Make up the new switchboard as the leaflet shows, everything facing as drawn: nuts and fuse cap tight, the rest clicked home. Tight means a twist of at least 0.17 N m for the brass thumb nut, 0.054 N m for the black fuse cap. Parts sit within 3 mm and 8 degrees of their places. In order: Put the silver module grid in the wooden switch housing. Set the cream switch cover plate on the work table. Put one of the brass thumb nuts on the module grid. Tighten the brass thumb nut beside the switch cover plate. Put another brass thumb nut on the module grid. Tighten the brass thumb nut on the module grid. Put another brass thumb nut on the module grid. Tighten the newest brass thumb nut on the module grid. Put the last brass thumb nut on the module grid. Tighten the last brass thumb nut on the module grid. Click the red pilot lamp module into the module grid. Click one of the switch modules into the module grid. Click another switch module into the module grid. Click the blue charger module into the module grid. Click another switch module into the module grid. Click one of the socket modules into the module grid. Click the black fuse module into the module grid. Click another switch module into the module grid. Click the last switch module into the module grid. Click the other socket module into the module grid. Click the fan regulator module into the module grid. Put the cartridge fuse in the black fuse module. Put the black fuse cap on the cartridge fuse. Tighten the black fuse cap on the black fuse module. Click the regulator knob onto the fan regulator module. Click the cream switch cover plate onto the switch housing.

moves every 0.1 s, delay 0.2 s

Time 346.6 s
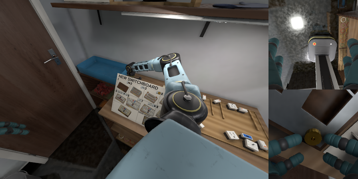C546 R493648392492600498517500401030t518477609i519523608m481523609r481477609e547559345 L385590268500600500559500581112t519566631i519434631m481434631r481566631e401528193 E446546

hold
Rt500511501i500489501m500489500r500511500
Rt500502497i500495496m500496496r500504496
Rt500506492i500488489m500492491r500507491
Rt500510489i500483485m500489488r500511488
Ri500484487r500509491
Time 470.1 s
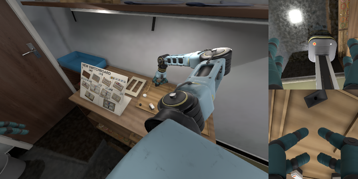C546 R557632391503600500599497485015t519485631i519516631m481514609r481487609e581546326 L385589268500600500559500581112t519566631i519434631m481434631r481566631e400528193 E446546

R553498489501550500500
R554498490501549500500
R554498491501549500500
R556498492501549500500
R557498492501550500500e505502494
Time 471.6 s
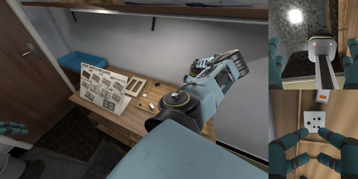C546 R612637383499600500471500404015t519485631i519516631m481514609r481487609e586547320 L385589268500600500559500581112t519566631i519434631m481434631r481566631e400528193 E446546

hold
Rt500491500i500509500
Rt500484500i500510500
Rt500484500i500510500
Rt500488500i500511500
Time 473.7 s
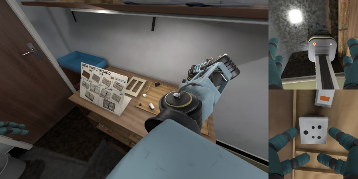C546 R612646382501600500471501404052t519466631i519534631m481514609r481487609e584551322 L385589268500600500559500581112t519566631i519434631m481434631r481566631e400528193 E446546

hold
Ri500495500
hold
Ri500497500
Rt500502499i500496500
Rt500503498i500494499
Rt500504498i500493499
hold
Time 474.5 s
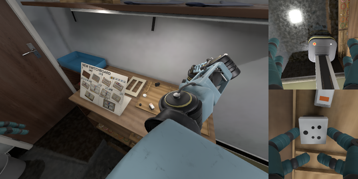C546 R612646382501600500471501404042t519471631i519530631m481514609r481487609e584551322 L385589268500600500559500581112t519566631i519434631m481434631r481566631e400528193 E446546

Rt500504500i500492498
hold
hold
R500491499
R500483499
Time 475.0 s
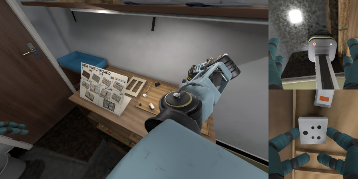C546 R612646382501600500471501404041t519471631i519528631m481514609r481487609e584551322 L385589268500600500559500581112t519566631i519434631m481434631r481566631e400528193 E446546

R500471499
R498464499e508483488
R492463501
R485468503
R480478504
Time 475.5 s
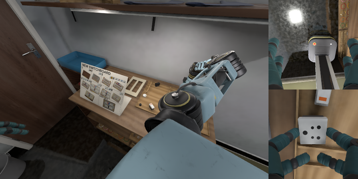C546 R612640382501600500471501404041t519471631i519528631m481514609r481487609e586547320 L385589268500600500559500581112t519566631i519434631m481434631r481566631e400528193 E446546

R480488505
R486494503
hold
hold
hold
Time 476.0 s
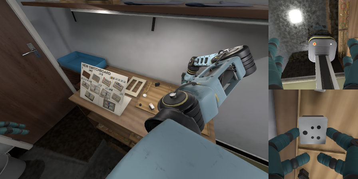C546 R606631384501600500471501404041t519471631i519528631m481514609r481487609e587542318 L385589268500600500559500581112t519566631i519434631m481434631r481566631e400528193 E446546

hold
B506501500
B517503500
R498499500 B530506500
B540508500
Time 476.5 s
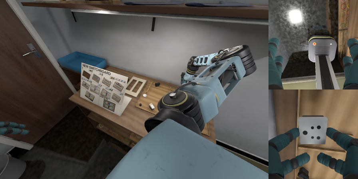C546 R604631385500600501471501404041t519471631i519528631m481514609r481487609e585542319 L384589268500600500558500581112t519566631i519434631m481434631r481566631e398528194 E446546

B549510500
B554511500
B557511499
B556511499
B552510500
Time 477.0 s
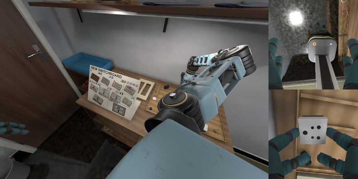C546 R605631384501600500471501404041t519471631i519528631m481514609r481487609e589542316 L385590268500600500559500581112t519566631i519434631m481434631r481566631e403528191 E446546

B545509500
B535507500
B524505500
B512502500
hold
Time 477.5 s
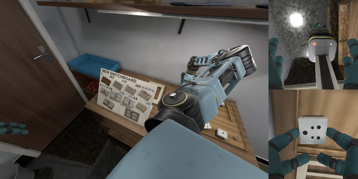C547 R606631384501600500471501404041t519471631i519528631m481514609r481487609e588542317 L386590267500600500559500581112t519566631i519434631m481434631r481566631e402528192 E446546

hold
hold
R498499499
hold
hold
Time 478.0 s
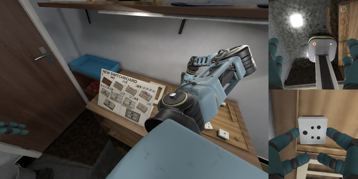C546 R605631384500600500471501404041t519471631i519528631m481514609r481487609e586542318 L385589268500600500559500581112t519566631i519434631m481434631r481566631e399528193 E446546

hold
hold
R495491500
R487485502
R472484505500501500500
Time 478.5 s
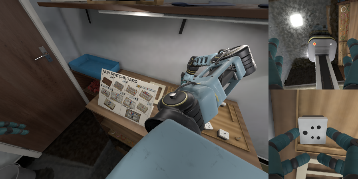C546 R605631384501600500471501404041t519471631i519528631m481514609r481487609e586542318 L385589268500600500559500581112t519566631i519434631m481434631r481566631e400528193 E446546

R457488509500502500500
R441493513500503500500
R430495515500504500500
R424496517501504500500
R421496517501505501500e487508518
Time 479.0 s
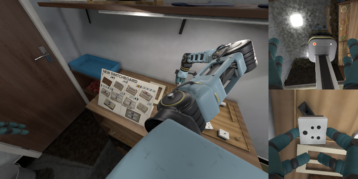C546 R591627388501600500469501405041t519471631i519528631m481514609r481487609e585538318 L385589268500600500559500581112t519566631i519434631m481434631r481566631e400528193 E446546

R420496517501504501500
R420496517501504501500
R421496517500504501500
R421496517500505501500
R421496517501505501500
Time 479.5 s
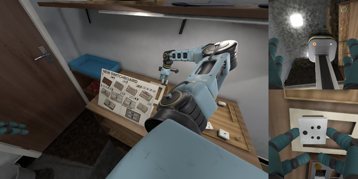C546 R559625395501600501464501407041t519471631i519528631m481514609r481487609e580540325 L385589268500600500559500581112t519566631i519434631m481434631r481566631e400528193 E446546

R421496517501505500500
R421496517501504500500
R423497517501504500500
R431501515501504501500
R442507512
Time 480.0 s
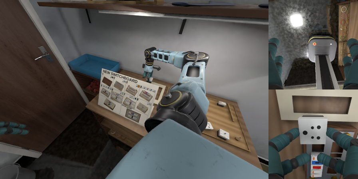C546 R528624403501600500458501409041t519471631i519528631m481514609r481487609e568554336 L385589268500600500559500581112t519566631i519434631m481434631r481566631e400528192 E446546

R462514507501502500500
R480518503
R493515500
hold
hold
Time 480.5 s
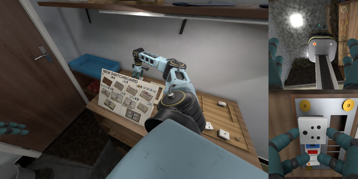C546 R510629407501600501455501411041t519471631i519528631m481514609r481487609e552567343 L385589268500600500559500581112t519566631i519434631m481434631r481566631e401528192 E446546

hold
hold
R498505501
R497511503
R496514503
R497513501
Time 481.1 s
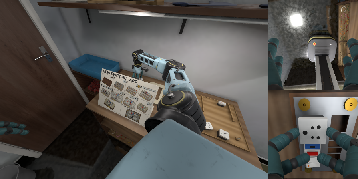C546 R510631408501600501455502411041t519471631i519528631m481514609r481487609e550568343 L385589268500600500559500581112t519566631i519434631m481434631r481566631e401528192 E446546

R499508500
hold
hold
hold
Re499497500
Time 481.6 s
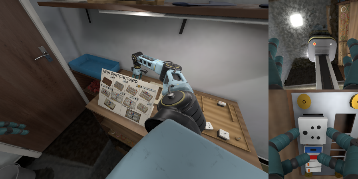C546 R509635408501600501455501411041t519471631i519528631m481514609r481487609e549570343 L385589268500600500559500581112t519566631i519434631m481434631r481566631e401528192 E446546

R500499498e499491502
Re499486503
Re498485503
Re498486502
Re497485502
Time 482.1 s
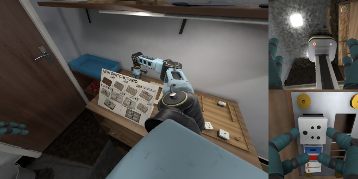C546 R509635408501600501455502411041t519471631i519528631m481514609r481487609e549567344 L385589268500600500559500581112t519566631i519434631m481434631r481566631e401528192 E446546

Re496485503
Re495484503
Re494484503
Re494485502
Re493486503
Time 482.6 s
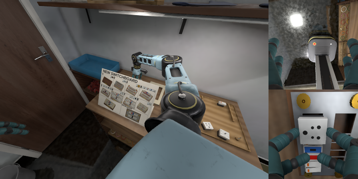C546 R508635408501600501455502411041t519471631i519528631m481514609r481487609e548562344 L385589268500600500559500581112t519566631i519434631m481434631r481566631e401528192 E446546

R501499498e492485503
Re490485502 Le500501502
Re489483502 Le500500503
Re489485501
hold
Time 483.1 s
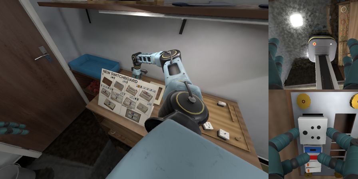C546 R508636408501600501455502411041t519471631i519528631m481514609r481487609e546556345 L385589268500600500559500581112t519566631i519434631m481434631r481566631e401528192 E446546

hold
hold
hold
hold
hold
hold
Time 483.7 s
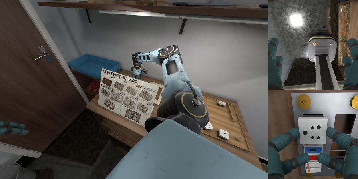C546 R509635408501600501455502411041t519471631i519528631m481514609r481487609e544552345 L385589268500600500559500581112t519566631i519434631m481434631r481566631e401528192 E446546

hold
hold
hold
R501498498
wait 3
R502499498502500504500
R502499498504500507500
R503500497505500509500e526506495
R503500497505500509500
R503502497
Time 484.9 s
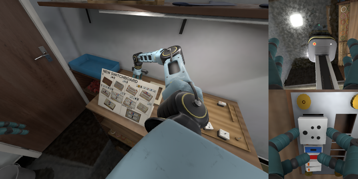C546 R509635408497600504455502411041t519471631i519528631m481514609r481487609e547552345 L385589268500600500559500581112t519566631i519434631m481434631r481566631e401528192 E446546

R502502498502500504500
R501503498
R501502498e502505500
R501501498e501505500
R502501498e500505500 Le499502502
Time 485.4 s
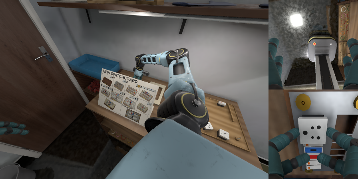C546 R510637408490599507455502411041t519471631i519528631m481514609r481487609e553554343 L385589268500600500559500581112t519566631i519434631m481434631r481566631e401528192 E446546

R501502499499500497500e491504501
R499504499497500495500
R497506500496500492500
R496506500496501492500
R497505500497500493500
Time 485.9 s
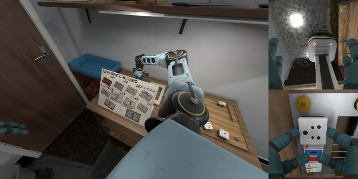C546 R510638408493600505455502411041t519471631i519528631m481514609r481487609e552555344 L385589268500600500559500581112t519566631i519434631m481434631r481566631e400528192 E446546

R498503499
R499502498499500497500
hold
hold
hold
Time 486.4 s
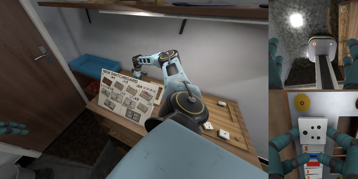C546 R509640408500600502455502411041t519471631i519528631m481514609r481487609e545556345 L385589268500600500559500581112t519566631i519434631m481434631r481566631e400528192 E446546

hold
Rt500495500i500507500
Rt500492500i500511500
Rt500490500i500512500
Rt500496500i500506500
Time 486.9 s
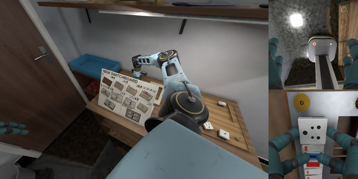C546 R509640408501600502455502411044t519469631i519530631m481514609r481487609e544556346 L385589268500600500559500581112t519566631i519434631m481434631r481566631e400528192 E446546

Rt500502500i500498500
Rt500505500i500495500
hold
Ri500497500
hold
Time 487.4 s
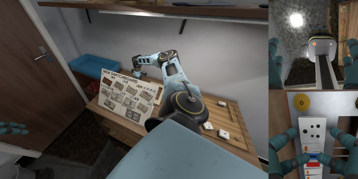C546 R509640408501600502455502411053t519466631i519535631m481514609r481487609e544556346 L385589268500600500559500581112t519566631i519434631m481434631r481566631e400528192 E446546

hold
R501493499
R501488499
R501485499500500501500
R500486499499500501500
R500490499
hold
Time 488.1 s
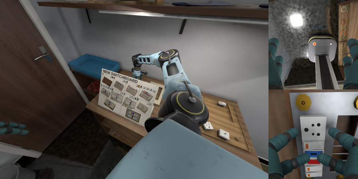C546 R509638409501600502455502411050t519467631i519533631m481514609r481487609e545556345 L385589268500600500559500581112t519566631i519434631m481434631r481566631e400528192 E446546

hold
R500498498
hold
hold
Rt500516500i500491501
hold
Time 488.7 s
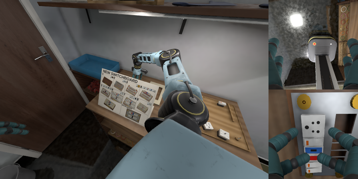C546 R509636409500600501455501411050t519467631i519533631m481514609r481487609e546555345 L385589268500600500559500581112t519566631i519434631m481434631r481566631e400528192 E446546

Rt500515500i500491501
Ri500490500
Ri500490499
hold
hold
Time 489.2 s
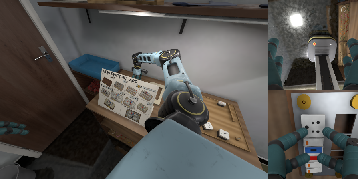C546 R509636409500600501455501411022t519484631i519522632m481514609r481487609e546555345 L385589268500600500559500581112t519566631i519434631m481434631r481566631e400528192 E446546

hold
hold
R500502499i500499500
R500505499
R500507499
R500507498
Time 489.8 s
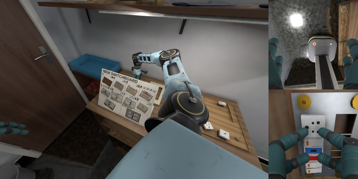C546 R509636409500600501455501411015t519484631i519516631m481514609r481487609e546555345 L385589268500600500559500581112t519566631i519434631m481434631r481566631e400528192 E446546

R501506498
R501506498
R501505499
R501506499499500500500
R501506499497500501500t500501500
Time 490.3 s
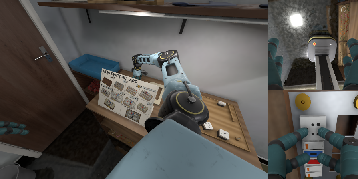C546 R509639409500600501455501411015t518484631i519515631m481514609r481487609e544556346 L385589268500600500559500581112t519566631i519434631m481434631r481566631e400528192 E446546

R501506499496500502500i500500501
R501506499496500503500
R501506498498500502500
R501506498503500499500t501501501i500500501
R500506497507500497500
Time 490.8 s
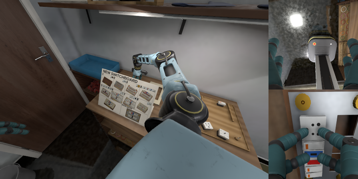C546 R509639410499600497455497411014t518485631i519516631m481514609r481487609e542557347 L385589268500600500559500581112t519566631i519434631m481434631r481566631e400529193 E446546

R500506497507500497500t500500501i500500499
hold
Rt499501499i500502500
Ri500503501
Rt499501499i500504503
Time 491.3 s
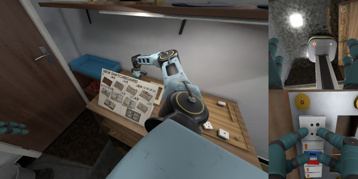C546 R509639409502600504455505411014t519484631i519514630m481514609r481487609e544556347 L385589268500600500559500581112t519566631i519434631m481434631r481566631e400529194 E446546

Ri500502502
hold
Rt501500501
R502500501t501499501i500502502
R502490501t502499501i500501502
R511483499501502501500t502498501i500501502
R525477495501506501500t500499500i500501502
R545478491500510501500t499500500i500501501
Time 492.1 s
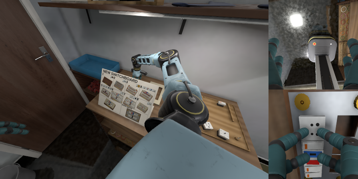C546 R509639409502600503455504411013t519485631i519515631m481514609r481487609e545556346 L385589268500600500559500581112t519566631i519434631m481434631r481566631e401529193 E446546

R562485487500514500500i500501500
R573493486499517500500i500500499
R579498486499519500500
R581499486498520501500
R582499486499520501500
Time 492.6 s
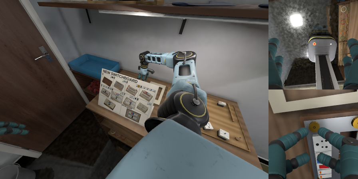C546 R526632406502600504443504418015t519484631i519516632m481514609r481487609e562556340 L385589268500600500559500581112t519566631i519434631m481434631r481566631e400528192 E446546

R583498485499520501500
R583498484499519500500e532512470
R583498484499519500500
R582499484499519500500
R582500485499519500500
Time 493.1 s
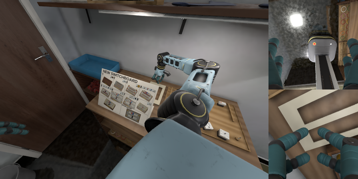C546 R561631400501600502422502438015t519484631i519515631m481514609r481487609e581561325 L385589268500600500559500581112t519566631i519434631m481434631r481566631e400529192 E446546

R582499485499519500500
R576501485499518500500e507506490
R566505487500516500500e503507495
R549512490500512500500e499507500
R529518494
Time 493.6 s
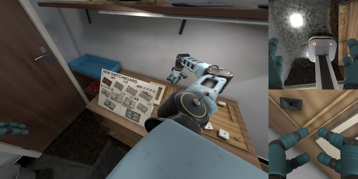C546 R590632395500600500409500458015t519484631i519515631m481514609r481487609e586563320 L385590268500600500559500581112t519566631i519434631m481434631r481566631e400529193 E446546

R514517497
R505511499
hold
R500501498
hold
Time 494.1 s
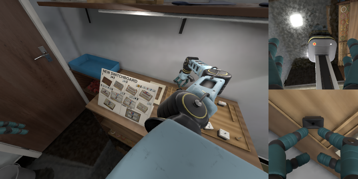C546 R602637393499600500405500468015t519484631i519515631m481514609r481487609e585564320 L385589268500600500559500581112t519566631i519434631m481434631r481566631e400528192 E446546

hold
hold
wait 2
Rt500484500i500509500
hold
Rt500484499i500510500
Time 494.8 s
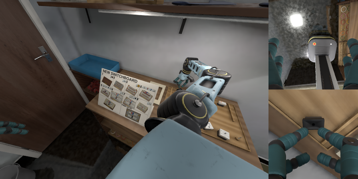C546 R603637393500600500405500468015t519484631i519515631m481514609r481487609e585564320 L385589268500600500559500581112t519566631i519434631m481434631r481566631e400528193 E446546

Ri500510500
Ri500511500
hold
hold
hold
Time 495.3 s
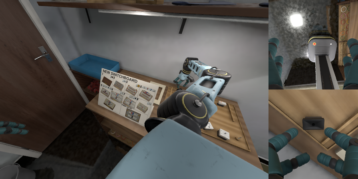C546 R603637393500600500405500468046t519466631i519528631m481514609r481487609e585564320 L385589268500600500559500581112t519566631i519434631m481434631r481566631e400528193 E446546

hold
R500508498
R500517498
R500521498
R500519498
R500514498
